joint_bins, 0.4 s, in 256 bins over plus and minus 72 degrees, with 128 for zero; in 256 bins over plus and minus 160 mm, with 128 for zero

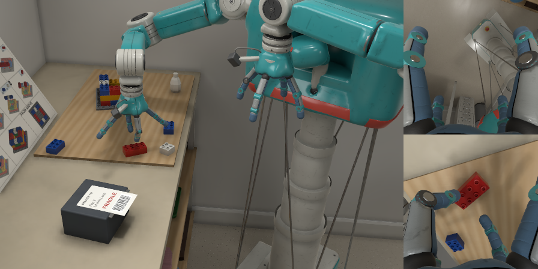R joints 17 66 -23 116 -112 95 -21, 360 -404 873, -1 -1 -100, -52 -86 1, 41, tips 0 -27 123, 96 0 109, 0 27 123, -96 0 109. L joints 98 26 -66 100 -80 96 5, 355 -7 1089, 0 0 -100, 0 -100 0, 126, tips 0 73 123, 73 0 123, 0 -73 123, -73 0 123. Torso joints 475. Base. Camera 1184 359 1541, -72 -47 -51, -56 83 4

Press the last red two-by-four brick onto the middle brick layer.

129 127 127 128 127 128 128 83 128 128 128 128 128 128 128 128 128 128 128 128 128 128 128 128 128 128 128 255 128 128 128 128 128 128 128 128 128 128 128 128 128 128 128 128
